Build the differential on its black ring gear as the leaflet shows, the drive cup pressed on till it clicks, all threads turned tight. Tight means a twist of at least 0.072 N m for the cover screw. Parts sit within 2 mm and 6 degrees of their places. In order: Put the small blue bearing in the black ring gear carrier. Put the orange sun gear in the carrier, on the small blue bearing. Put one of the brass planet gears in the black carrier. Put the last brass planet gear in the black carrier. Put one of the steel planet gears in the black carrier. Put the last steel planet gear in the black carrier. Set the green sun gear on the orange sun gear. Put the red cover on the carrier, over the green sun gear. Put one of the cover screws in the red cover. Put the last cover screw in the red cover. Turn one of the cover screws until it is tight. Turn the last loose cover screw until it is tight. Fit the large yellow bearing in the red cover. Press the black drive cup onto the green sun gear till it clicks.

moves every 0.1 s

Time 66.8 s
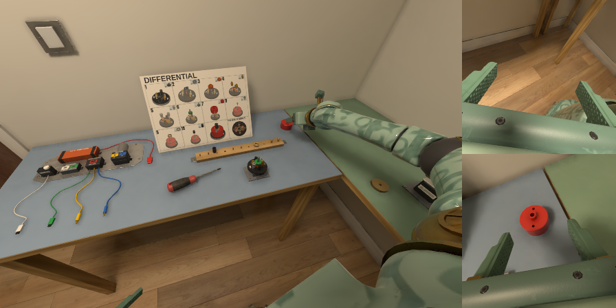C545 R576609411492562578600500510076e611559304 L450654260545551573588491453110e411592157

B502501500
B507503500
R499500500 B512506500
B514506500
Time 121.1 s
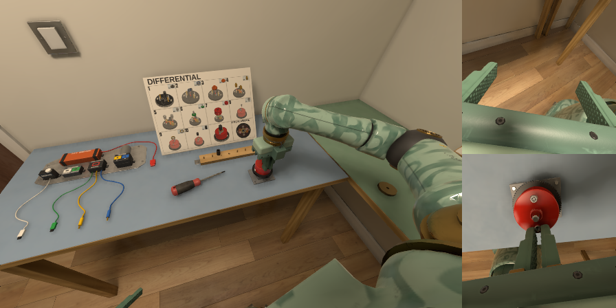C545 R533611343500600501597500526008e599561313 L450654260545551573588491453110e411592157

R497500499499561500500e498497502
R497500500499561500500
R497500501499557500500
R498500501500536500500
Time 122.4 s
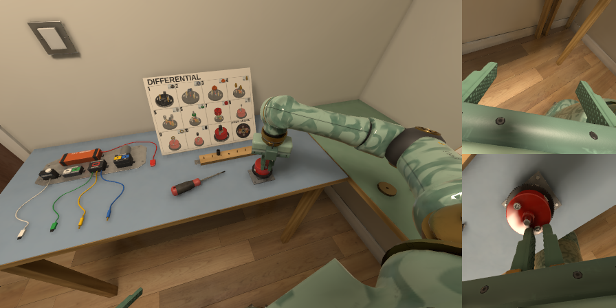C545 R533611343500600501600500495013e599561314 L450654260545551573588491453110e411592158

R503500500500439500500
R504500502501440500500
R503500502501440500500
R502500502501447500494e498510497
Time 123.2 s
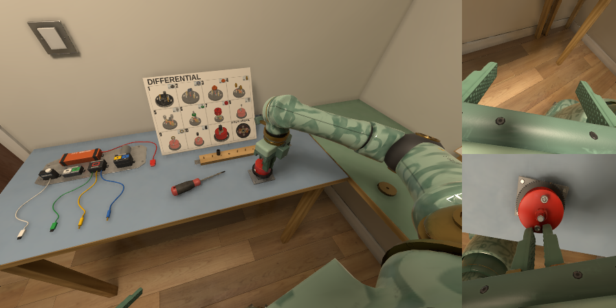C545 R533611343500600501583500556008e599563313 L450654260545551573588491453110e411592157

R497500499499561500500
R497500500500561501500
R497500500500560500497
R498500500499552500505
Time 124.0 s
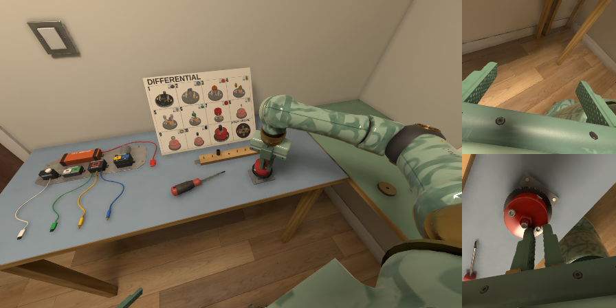C545 R532611343500600500590500456013e598559315 L450654260545551573588491453110e411592157

R500499499
hold
hold
R501500500500485500500
R503500499500463500500
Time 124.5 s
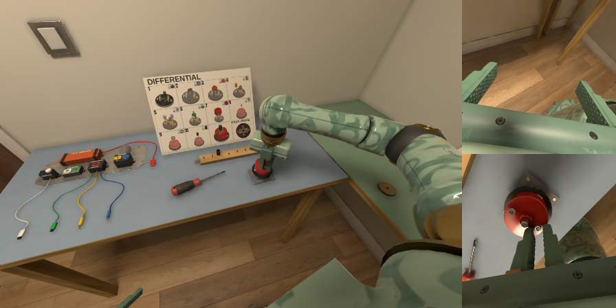C545 R532611343500600500593500463013e598559315 L450654260545551573588491453110e411592157

R503500499500450500500
R503500500501447500500
R503500500501447500500
R503499501500447500500
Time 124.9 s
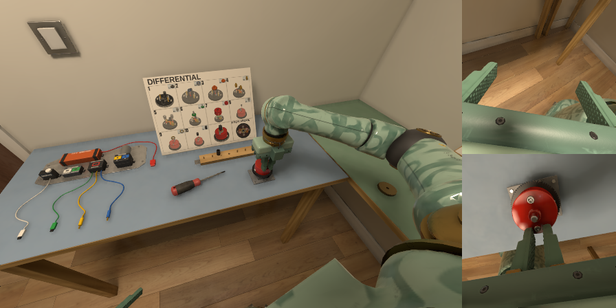C545 R533611343500600500593500537013e599561313 L450654260545551573588491453110e411592157

R503499501500447500500
R502500502501448500500
R502500501501463500500
R501500501500483500500
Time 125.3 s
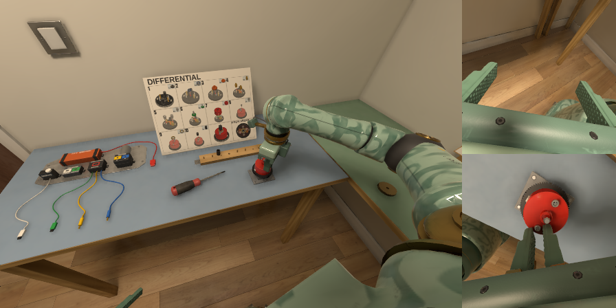C545 R534611344500600500548500588013e599563312 L450654260545551573588491453110e411592157

hold
hold
R499500499500502500487
R499500499500505500500
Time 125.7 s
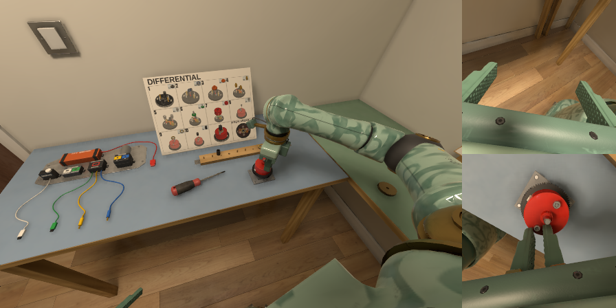C545 R534611344500600500546500589008e599564313 L450654260545551573588491453110e411592157

R499500499500514500500
R499500499500523500500
R499500499500529500500
R499500499500532500500
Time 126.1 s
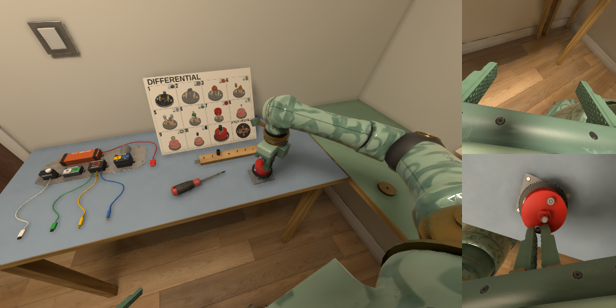C545 R534611343500600500569500572007e599562313 L450654260545551573588491453110e411592157

R499500499500534500500
R499500499500534500500
R499500499500533500500
R499500499499531500500
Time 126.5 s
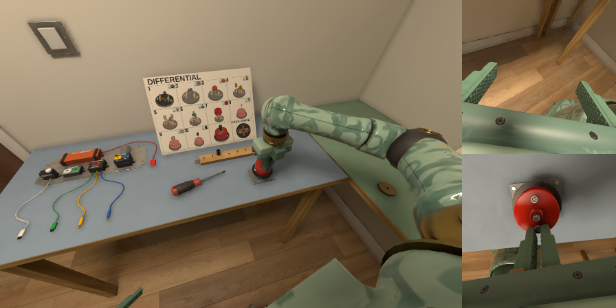C545 R533611343500600501595500531007e599561314 L450654260545551573588491453110e411592157

R499500499499520500500
R500500500500508500500
R500500500
hold
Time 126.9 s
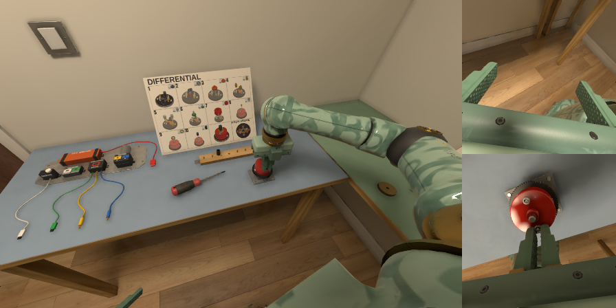C545 R533611343500600500599500514007e599560314 L450654260545551573588491453110e411592157

hold
hold
R499500500500515500500
R499500500500528500500
R499500500500522500500
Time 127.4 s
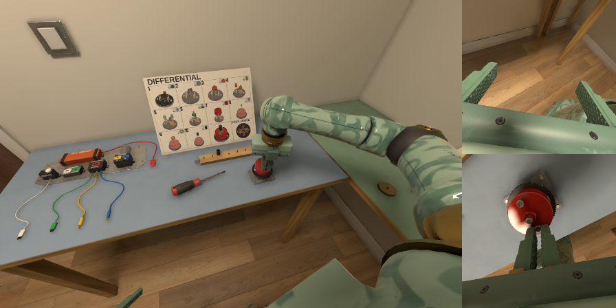C545 R532611343500600500599500489008e599559314 L450654260545551573588491453110e411592157

R500500499500509500500
hold
hold
R500500499500500500510
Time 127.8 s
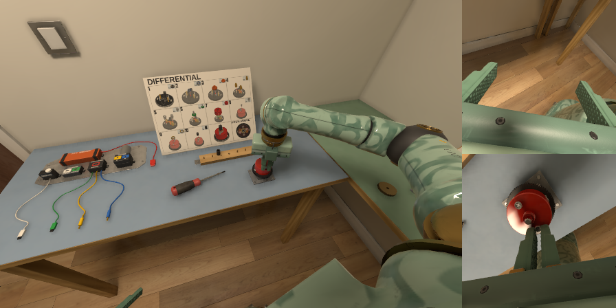C545 R532611343500600501599500486007e599559314 L450654260545551573588491453110e411592157

R500500500499500500507
hold
R500499500
hold
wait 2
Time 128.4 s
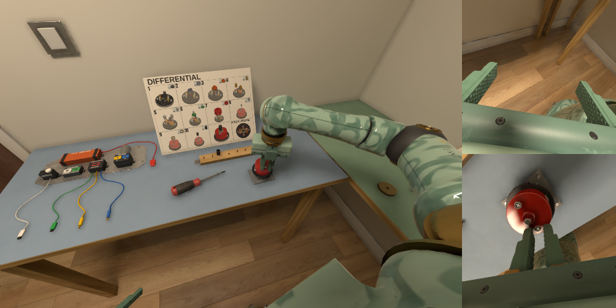C545 R532611343500600500599500486014e599559315 L450654260545551573588491453110e411592157

R500494500
R500489500501497500500
R500485501501486500500
R499483505500473500500e495500503
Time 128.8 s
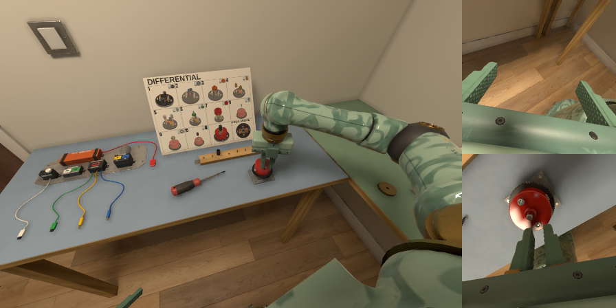C545 R532607343500600500600500494014e599558315 L450654260545551573588491453110e411592157

R496484515500465500500
R493489523500462500500
R493499524500462500500
R494509521501462500500
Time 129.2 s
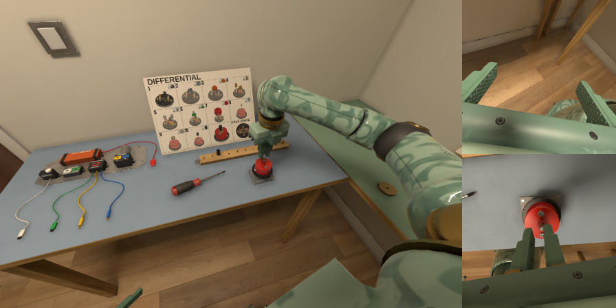C545 R530603351500600499589500546014e593560318 L450654260545551573588491453110e411592157

R496514513501463500500
R499514506501466500500
R500512501501479500500
R500509500
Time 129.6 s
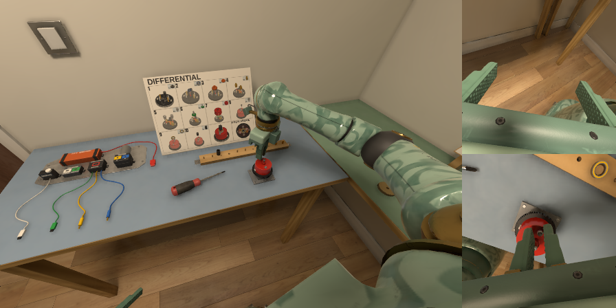C545 R529608355500600500561500579014e590566317 L450654260545551573588491453110e411592157

R500506500
R500505500
R500502500500500500500
hold
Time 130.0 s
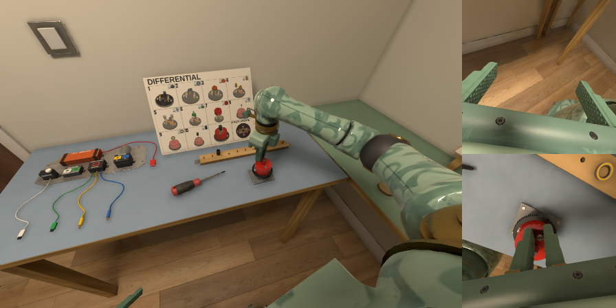C545 R529611355500600500559500581014e589567317 L450654260545551573588491453110e411592157

hold
R500500499
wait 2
R500499499500489500497
R500499499500484500492
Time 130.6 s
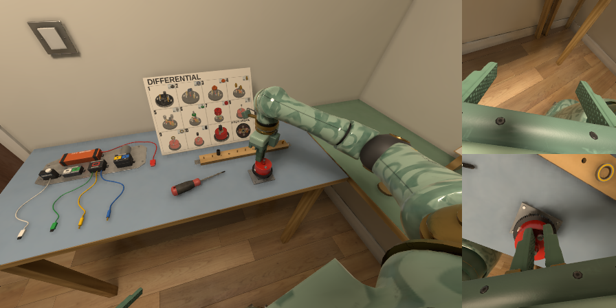C545 R529611355500600500554500584011e589567317 L450654260545551573588491453110e411592157

R501500500500510500500
R502500502500542500500
R502500502500557500500e503494501
R503500501500560500497
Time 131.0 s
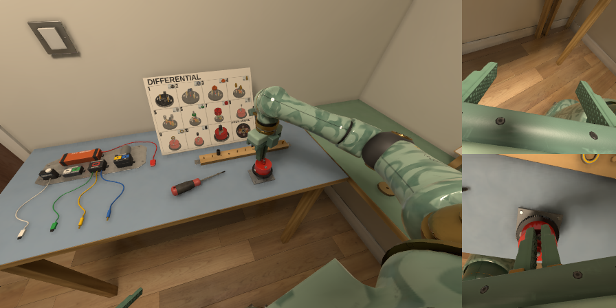C545 R529611355500600500584500554008e590565317 L450654260545551573588491453110e411592158

R503500501499561500504
R503500500499561501500
R503500499500560500500
R503500499500552500510
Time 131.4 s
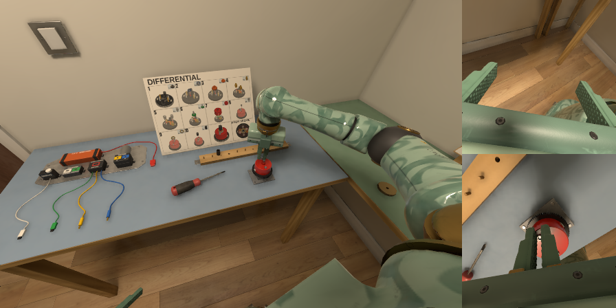C545 R531611355500600500595500468008e592562318 L450654260545551573588491453110e411592158

R501500499500512500505
R498499500500467500500
R497499500500444500500
R497499500500439500500
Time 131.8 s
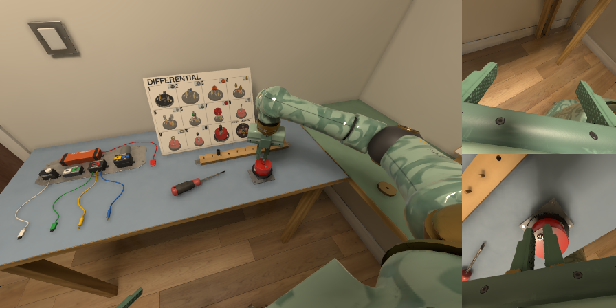C545 R530611355500600500598500481013e592562318 L450654260545551573588491453110e411592158

R497500499501439500500e494512498
R497500498501439500500
R498500498501439500500
R498499498501448500493
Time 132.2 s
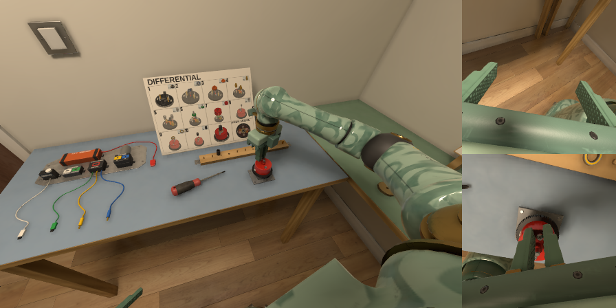C545 R529611355500600500569500573013e590567317 L450654260545551573588491453110e411592158

R500500499500489500500
R501500501500531500500
R502500502500540500500
R502500501500529500500
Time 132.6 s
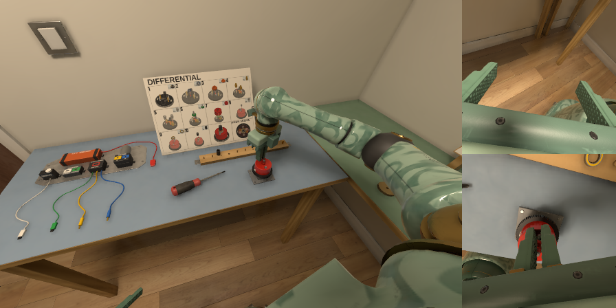C545 R529611355500600500579500561008e590566317 L450654260545551573588491453110e411592158

R502500501499522500500
R501500500500520500500
R501500500500520500500
R501500500500522500500
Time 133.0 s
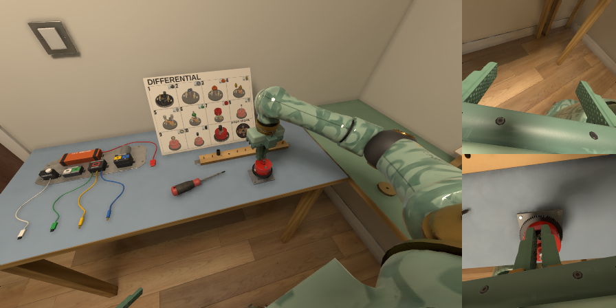C545 R530611355500600500594500534008e591564317 L450654260545551573588491453110e411592158

R502500500499536500500
R503500500499551500500
R503499499499559500500e504495500
R503499499500553500504
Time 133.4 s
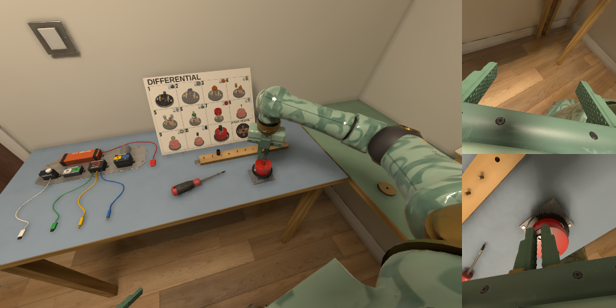C545 R531611355500600500595500468008e592562318 L450654260545551573588491453110e411592158

R501499499500512500500
R498499500500467500500
R497500501500444500500
R497500500501439500500
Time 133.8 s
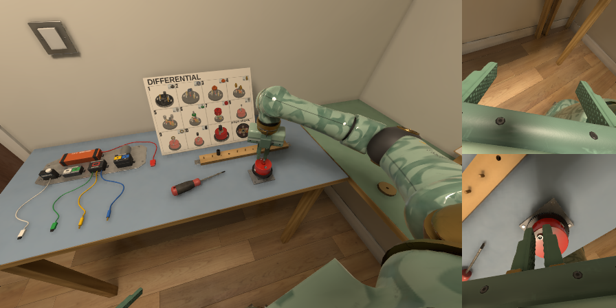C545 R530611356500600500600500492012e591563317 L450654260545551573588491453110e411592157

R497500499501439500500
R497500498501439500500
R498500498501439500500
R498500498501447500494
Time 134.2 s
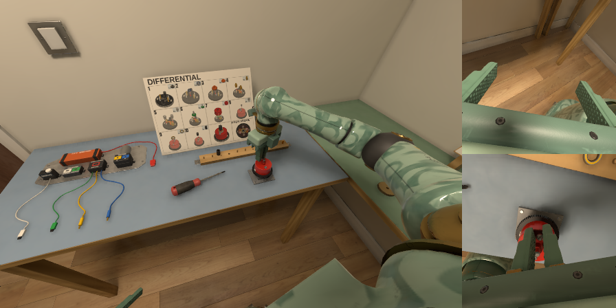C545 R529611355500600500569500573012e590566317 L450654260545551573588491453110e411592157

R499500499500489500500
R501499501500534500500
R503499502499556500500e503494502
R503499501499560500500
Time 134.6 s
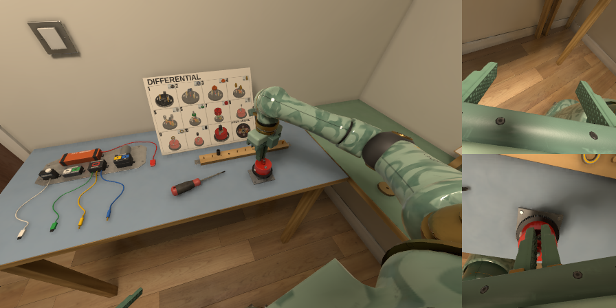C545 R529611355500600500584500554008e590565317 L450654260545551573588491453110e411592157

R503499501500561500500
R503499500500561500500
R503499499499561500500
R503499499499557500500
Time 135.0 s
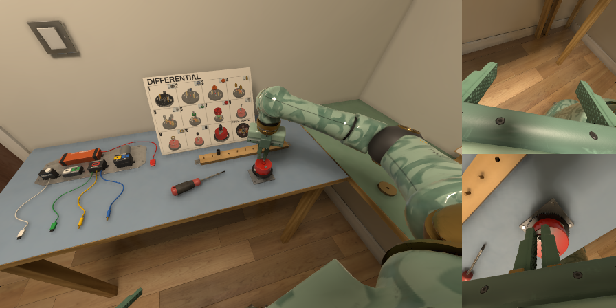C545 R531611355500600500595500468008e592561318 L450654260545551573588491453110e411592157

R502499499500536500500
R501499499500513500500
R501499500500502500500
hold
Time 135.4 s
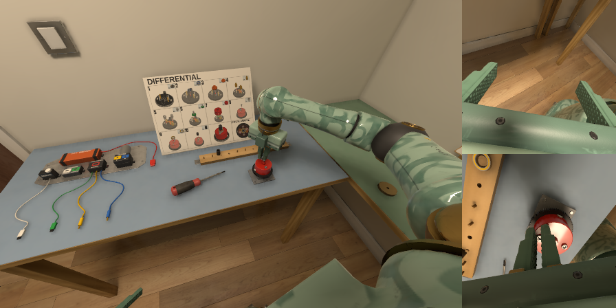C545 R531611355500600500580500440008e593560318 L450654260545551573588491453110e411592157

hold
R500499500
R499499500500487500505
R498499501500463500500
R497500501501446500500
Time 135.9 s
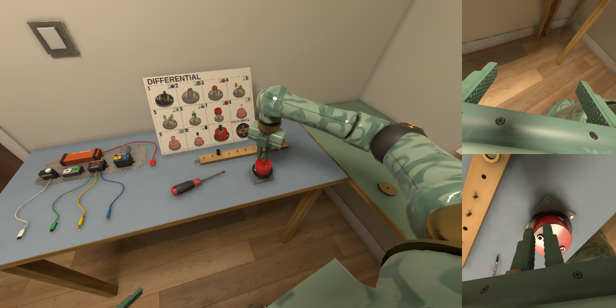C545 R531611355500600500587500451013e592561318 L450654260545551573588491453110e411592157

R497500500501440500500
R497500499501439500500e495511498
R497499498501439500500
R497500497501439500500
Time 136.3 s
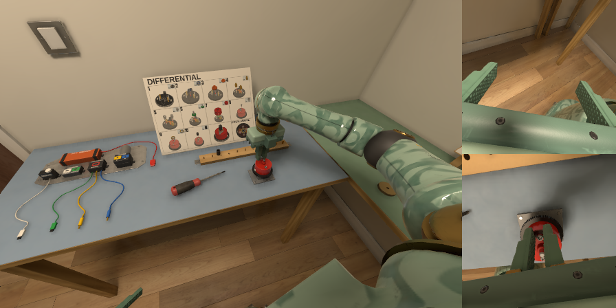C545 R529611355500600500589500546013e590565317 L450654260545551573588491453110e411592157

R498500497501439499500
R499500499500466500493
R500500500500513500500
R502499502500548500500
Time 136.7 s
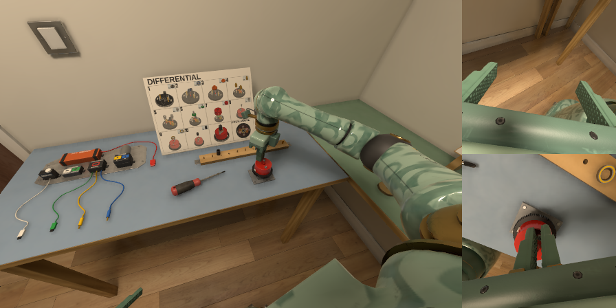C545 R529611355500600500563500578008e590566317 L450654260545551573588491453110e411592157

R503499502499560500500
R504499501499561500500e503494501
R504499500500561500500
R503499500500561500500
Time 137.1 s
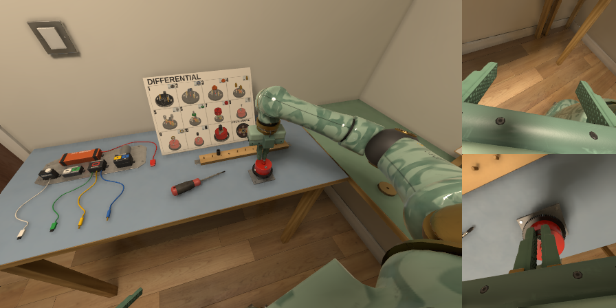C545 R530611355500600500600500501008e591563317 L450654260545551573588491453110e411592157

R503499499500560500500
R502499499500534500505
R500499500500487500500
R498500500500452500500
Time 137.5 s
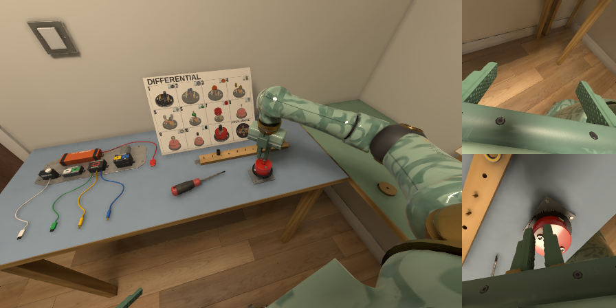C545 R531611355500600501588500453013e592561318 L450654260545551573588491453110e411592157

R497500500500440500500
R496500500500439500500
R497500499501439500500
R497499498501440500500
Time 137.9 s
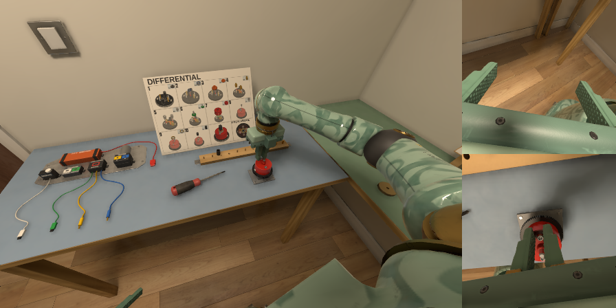C545 R529611355500600500589500546013e590565317 L450654260545551573588491453110e411592157

R498499497501440500500
R499500498500466500493
R500500500500513500500e499501500
R502500502500547500500
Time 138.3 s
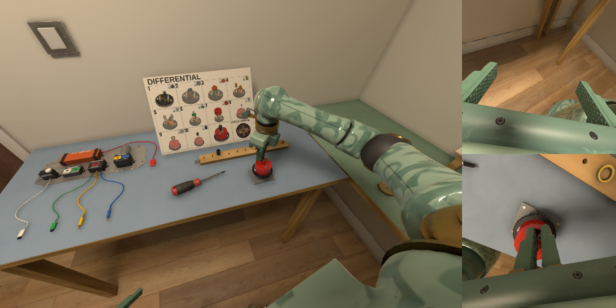C545 R529611355500600500563500578008e590566317 L450654260545551573588491453110e411592157

R503500502500559500500
R503500501499561500500
R504500500499561500500
R504500500500561500500
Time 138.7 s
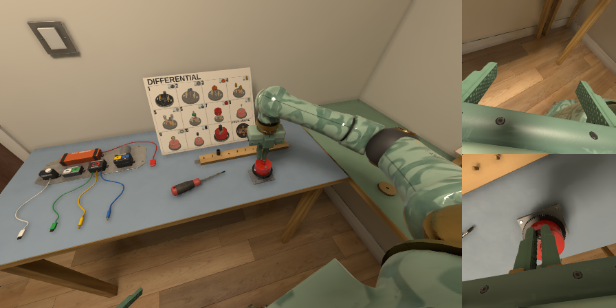C545 R530611355500600500600500501008e591563318 L450654260545551573588491453110e411592157

R503499499500561500500
R502499499500534500505
R499500500500487500500
R498500501500452500500
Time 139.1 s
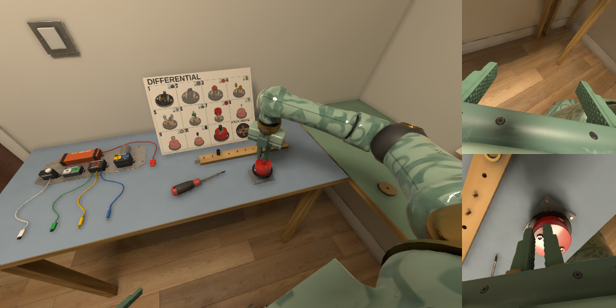C545 R531611355500600501592500461013e592561318 L450654260545551573588491453110e411592157

R497500500500441500500e495511498
R497499499501439500500
R497499498501439500500
R497500498501439500500
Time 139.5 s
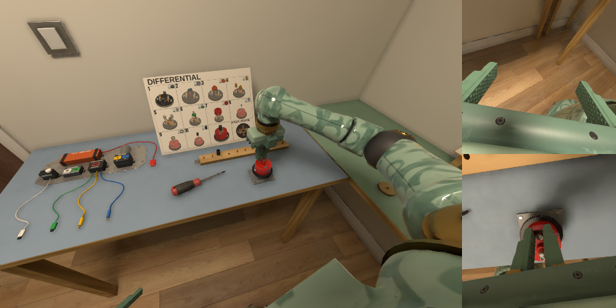C545 R529611355500600500589500546013e590565317 L450654260545551573588491453110e411592157

R498500498501440500500
R499499499501466500493
R500500500500513500500
R502499502499548500500
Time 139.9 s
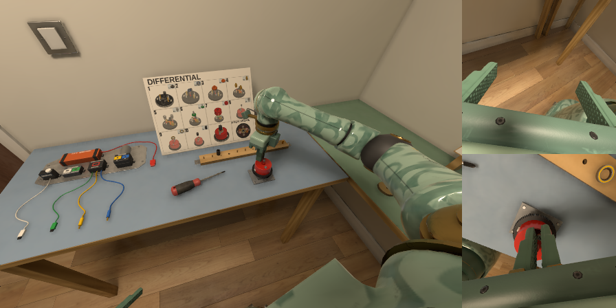C545 R529611355500600500563500578008e590566317 L450654260545551573588491453110e411592157

R503499502499560500500
R503499501500561500500e503494501
R503499500500560500500
R503499500499560500500
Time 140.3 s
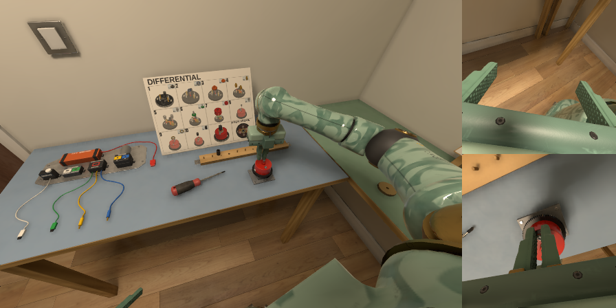C545 R530611355500600500599500512008e591563317 L450654260545551573588491453110e411592157

R503499499499561500500
R503499499500548500500
R502499499500523500500
R501499500500506500500
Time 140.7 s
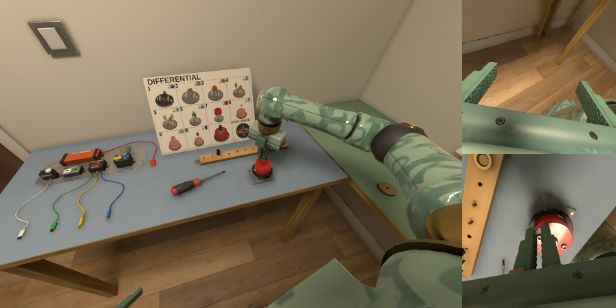C545 R531611355500600500580500440008e593560318 L450654260545551573588491453110e411592157

R500499500
hold
R499499500500487500505
R498499501500463500500
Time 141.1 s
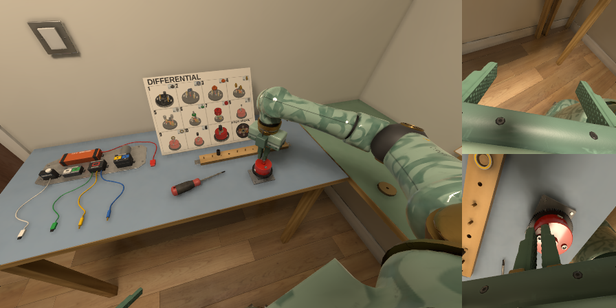C545 R531611355500600500581500441008e593561318 L450654260545551573588491453110e411592157

R498500500500446500500
R497500500501440500500
R497500499501439500500
R497500498501440500500
